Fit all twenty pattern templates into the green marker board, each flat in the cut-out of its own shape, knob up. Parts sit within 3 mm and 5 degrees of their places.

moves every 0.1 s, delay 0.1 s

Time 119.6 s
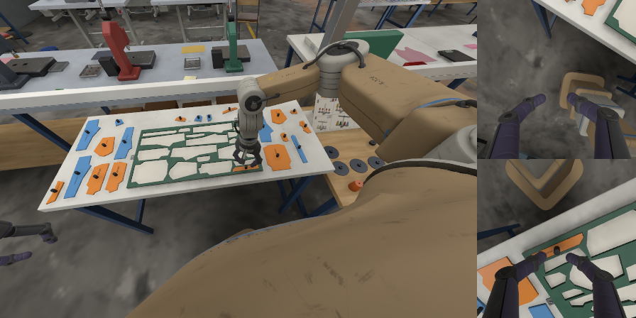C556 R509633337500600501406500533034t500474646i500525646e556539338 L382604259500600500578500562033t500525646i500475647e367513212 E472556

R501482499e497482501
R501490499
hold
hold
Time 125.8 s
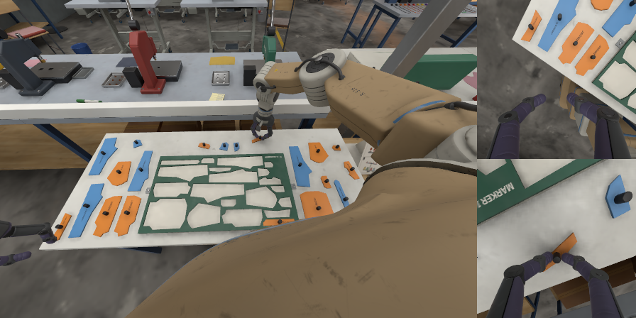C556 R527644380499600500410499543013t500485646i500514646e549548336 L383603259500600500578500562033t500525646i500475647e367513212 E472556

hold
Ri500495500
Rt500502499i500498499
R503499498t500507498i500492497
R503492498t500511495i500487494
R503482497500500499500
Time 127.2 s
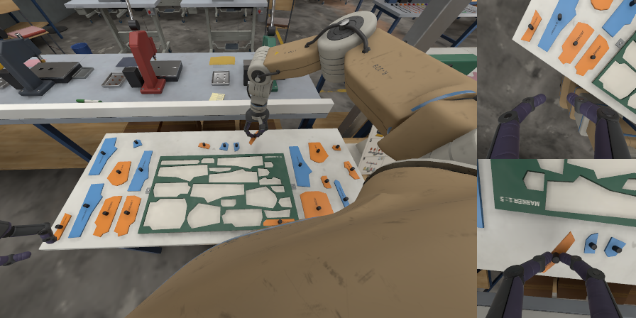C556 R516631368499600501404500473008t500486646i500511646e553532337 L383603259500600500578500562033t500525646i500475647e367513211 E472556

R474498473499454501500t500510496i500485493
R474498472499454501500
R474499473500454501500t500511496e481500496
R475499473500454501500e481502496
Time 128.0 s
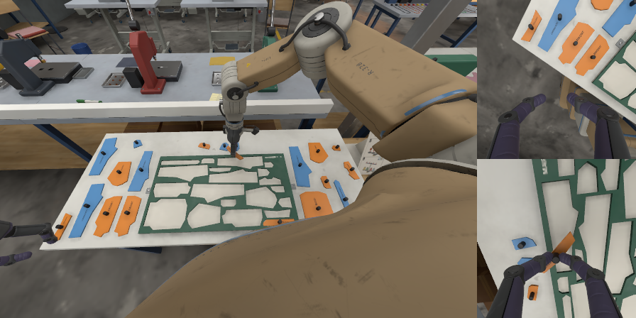C556 R493631346499600498504498400007t500487646i500511646e537530334 L383604259500600500578500562033t500525646i500475647e368514212 E472556

R475500474499455501500e471499488 Le501501502
R478501476499458500500e473503488
R484509483500471500500e478511490
R492520489500483500500e486520492
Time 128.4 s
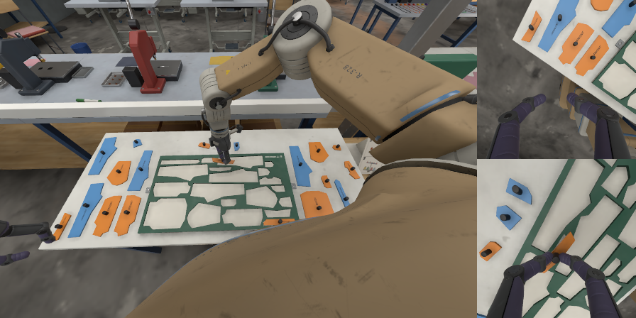C556 R483632337501600496562497421007t500487646i500511646e526531329 L383603259500600500578500562033t500525646i500475647e368513212 E472556

R498519497500493501500t500509496i500488495
R501514499t500505498i500493498
R502507499t500504498i500494498
hold
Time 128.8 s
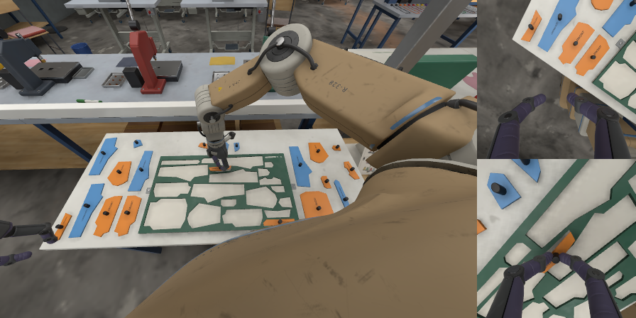C556 R482640335501600496569497428008t500487646i500511646e525536328 L383603259500600500578500562033t500525646i500475647e368513212 E472556

hold
hold
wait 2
R502499501
hold
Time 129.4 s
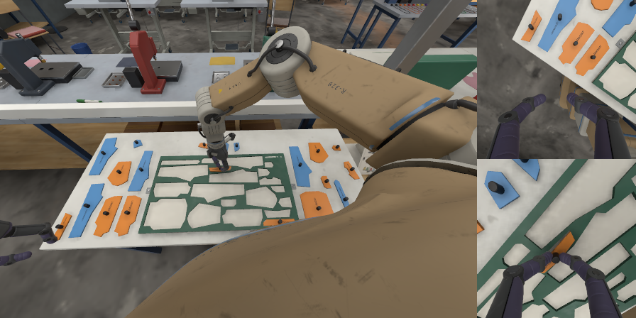C556 R482640335500600496569497428009t500486646i500511646e525536328 L383603259500600500578500562033t500525646i500475647e368513212 E472556

hold
hold
R501498500501503499500
R501498501501506498500
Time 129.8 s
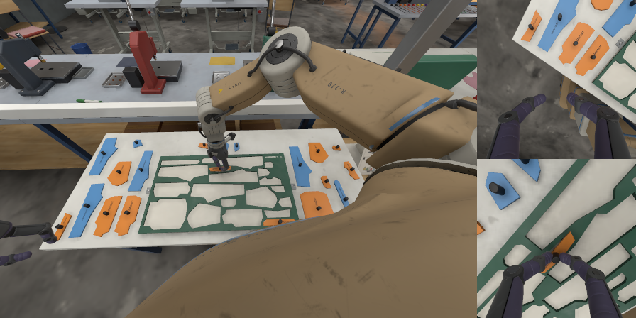C556 R482640335501600497569497427009t500486646i500511646e524536328 L383603259500600500578500562033t500525646i500475647e368513212 E472556

R500499500501506499500
R501499500500504499500
hold
R502499500500501500500
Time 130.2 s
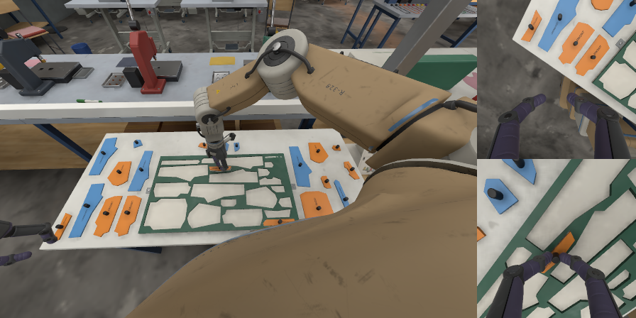C556 R481640336503600497563496423009t500486646i500511646e523537327 L383603259500600500578500562033t500525646i500475647e368513212 E472556

hold
hold
R501498499501500500500
R500498499502500500500
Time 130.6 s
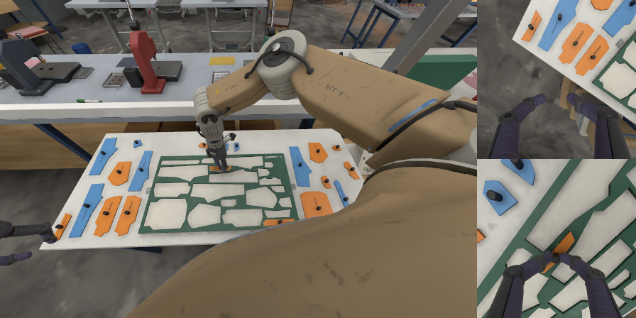C556 R481640336502600497563496422009t500486646i500511646e523537327 L383603259500600500578500562033t500525646i500475647e368513212 E472556

R500500498
R501502499
R502503499
R502503499
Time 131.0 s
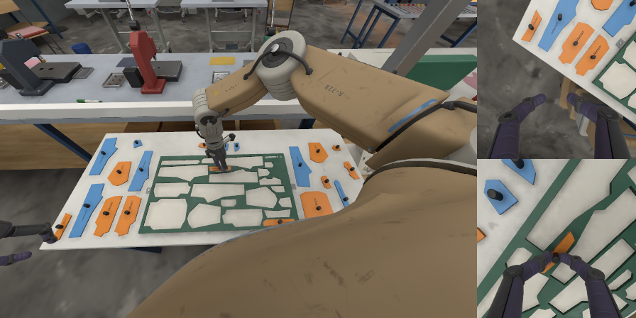C556 R481641336503600499563497422009t500486646i500511646e523538327 L383603259500600500578500562033t500525646i500475647e368513212 E472556

R502503499
R501502500
hold
R502500499t500505498i500491496
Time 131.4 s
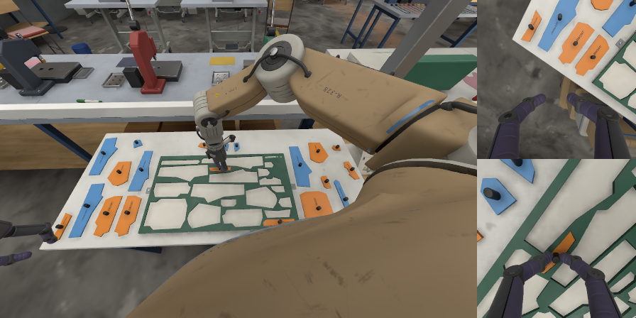C556 R481642336502600499563498422008t500487645i500512646e522539327 L383603259500600500578500562033t500525646i500475647e368513212 E472556

Rt500506498i500489495
Rt500507498i500488495
Rt500506498i500490496
Rt500502499i500497499
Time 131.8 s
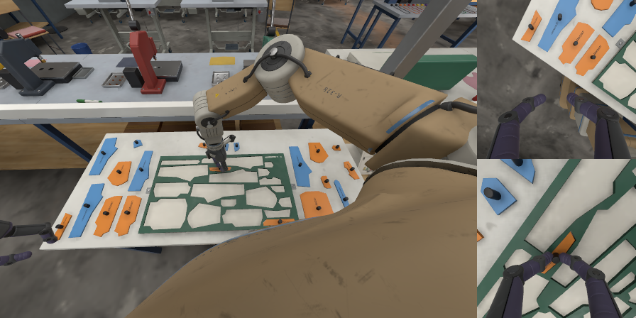C556 R481642336502600499563498422008t500487646i500511646e523539327 L383603259500600500578500562033t500525646i500475647e368513212 E472556

R502499499t500499500i500501500
R502497499t500496500i500503500
R502495499t500494500i500505500
R502488499t500488500i500513500
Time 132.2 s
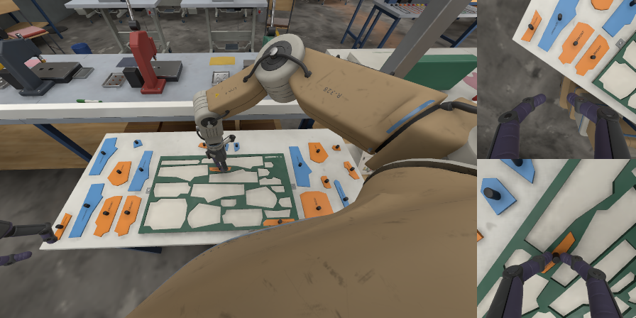C556 R481641336502600499563498422013t500484646i500513646e523538327 L383603259500600500578500562033t500525646i500475647e368513212 E472556

R502481501t500491500i500511500
R506475508
R512475518i500503500
R520482535500500501500
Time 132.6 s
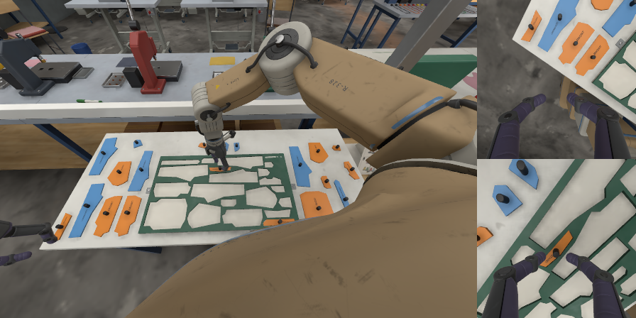C556 R482634338502600499563498422034t500474646i500524646e526532329 L383603259500600500578500562033t500525646i500475647e368513212 E472556

R527493548e518505509
R531498555500500501500e516512507
R530501552501500501500e510516504
R523505540
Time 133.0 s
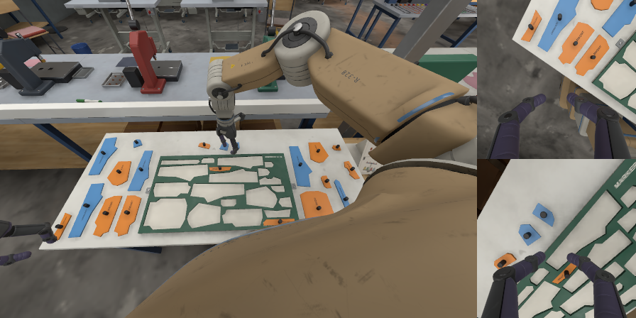C556 R493631358501600499563498422034t500474646i500525646e533534332 L383603259500600500578500562033t500525646i500475647e368513212 E472556

R516512526501500501500
R509514513
R504513503
R502508499
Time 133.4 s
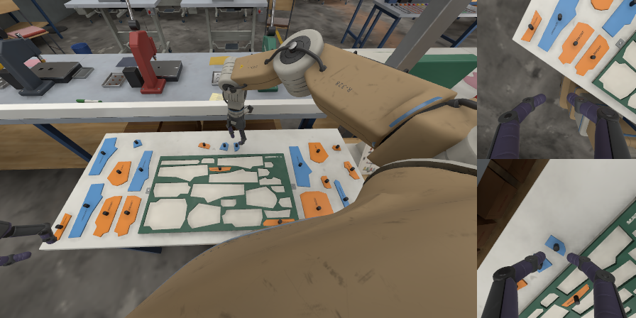C556 R498636368500600499563499422034t500474646i500525646e532540332 L383603259500600500578500562033t500525646i500475647e368513211 E472556

hold
hold
hold
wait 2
R502499498
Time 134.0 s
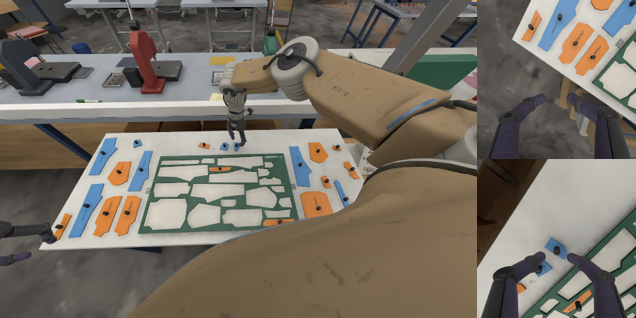C556 R498637368500600500563500422034t500474646i500525646e532541331 L383603259500600500578500562033t500525646i500475647e368513211 E472556

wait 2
R501505497t500504500i500496500
R501511497
R501513497i500496500
R501510498t500504500i500496500
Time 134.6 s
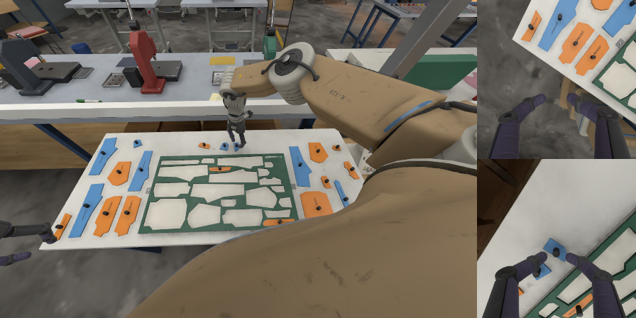C556 R498641368500600500563500422027t500478646i500521646e531544330 L383603259500600500578500562033t500525646i500475647e368513211 E472556

R502507498i500496500
R502504499t500504500i500496500
Rt500504500i500496500
Ri500496500
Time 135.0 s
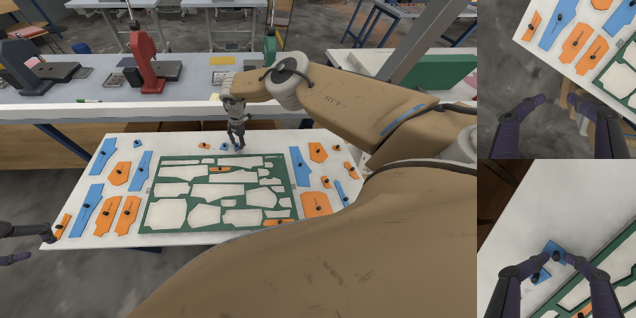C556 R498644368500600500563500422019t500482646i500517646e530546330 L383603259500600500578500562033t500525646i500475647e368513212 E472556

Rt500504500i500496500
Rt500504500i500496500
Ri500496501
Rt500504500i500496500
Rt500501500i500498500
